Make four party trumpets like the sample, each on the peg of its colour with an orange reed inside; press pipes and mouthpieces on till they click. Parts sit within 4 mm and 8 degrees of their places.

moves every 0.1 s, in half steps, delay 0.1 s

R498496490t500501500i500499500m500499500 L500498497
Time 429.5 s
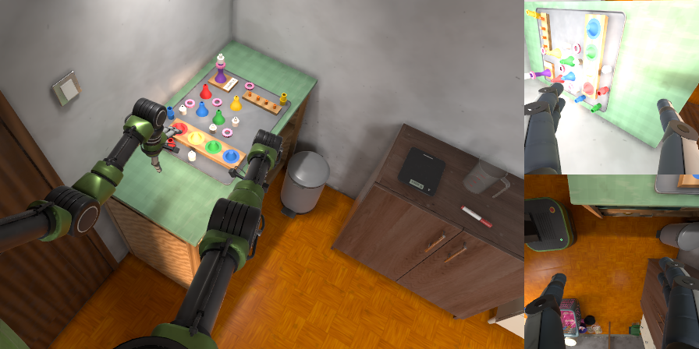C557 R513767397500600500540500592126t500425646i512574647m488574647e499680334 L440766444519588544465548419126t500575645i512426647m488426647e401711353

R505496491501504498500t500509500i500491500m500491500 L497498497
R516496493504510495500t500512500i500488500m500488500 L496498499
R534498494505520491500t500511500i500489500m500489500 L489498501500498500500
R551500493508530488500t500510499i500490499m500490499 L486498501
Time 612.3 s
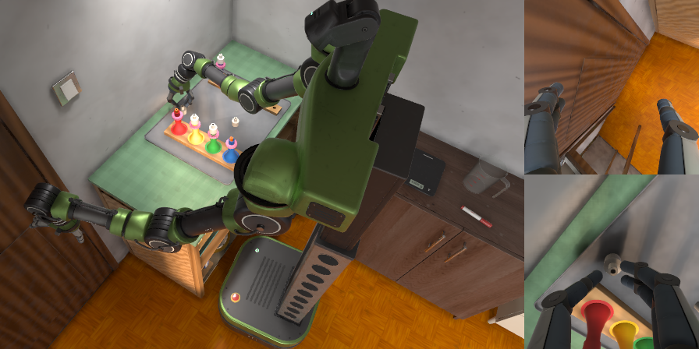C557 R436815541500600500593500536023t500479646i512519647m488519647e515741489 L359793376453588509586548483126t500575645i512426647m488426647e456740357

R503512500t500506500i500494500m500494500
R503504500t500506500i500494500m500494500
Rt500506500i500494500m500494500
Rt500506500i500494500m500494500
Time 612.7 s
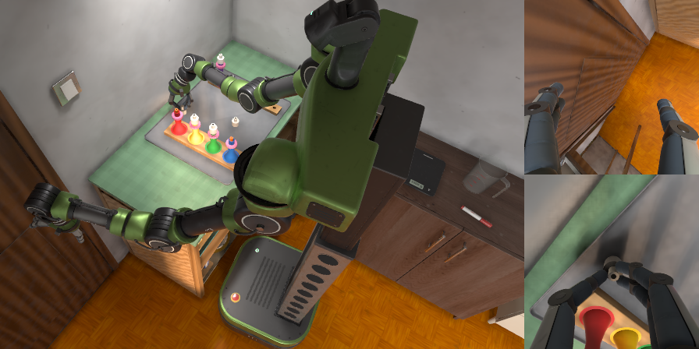C557 R436818541500600500593500536010t500486646i512513647m488513647e514741490 L359793376453588509586548483126t500575645i512426647m488426647e456740357

R501496498t500503500i500494500m500494500
R501492498t500503499i500497499m500498499
R501476498t500505497i500496497m500496497
R503454497t500506497m500497498
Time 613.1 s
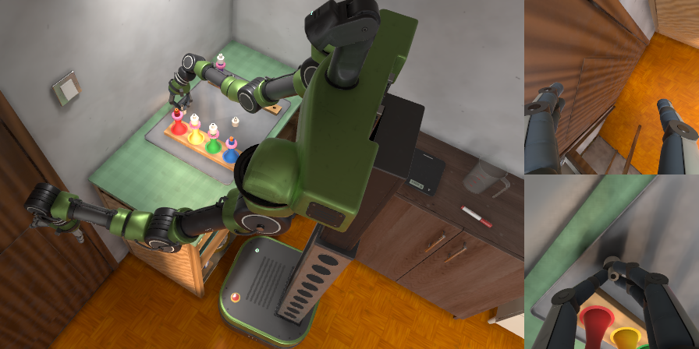C557 R436817541500600500593500536005t500488646i512510648m488510648e514741490 L359793376453588509586548483126t500575645i512426647m488426647e456740357

R502424491i500497498
R503400484t500504498
R503384471
R502378460
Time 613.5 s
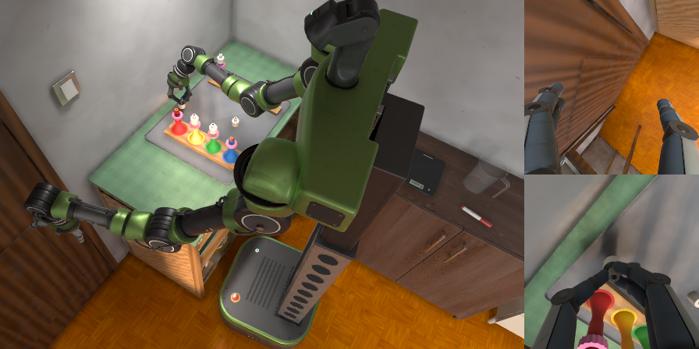C557 R436804540499600501593500536004t500489645i512511646m488511647e517743487 L359793376453588509586548483126t500575645i512426647m488426647e456740357

R503382444
R501390430
R503406413
R503422403
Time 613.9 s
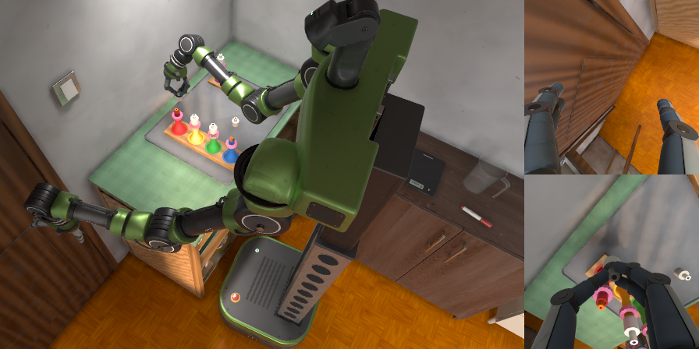C557 R436784530499600501593500536004t500489645i512511646m488511647e518746483 L359793376453588509586548483126t500575645i512426647m488426647e456740357

R502450405
R503474416
R502500439
R503516463
